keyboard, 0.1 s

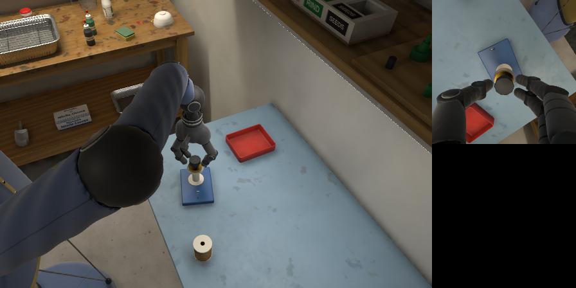R -63 881 726, 0 100 1, -93 0 36, 44, tips 0 -34 177, 15 33 178, -15 32 178. Base. Camera 1017, 1 74 67, 100 -1 0

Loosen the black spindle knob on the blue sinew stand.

> e11
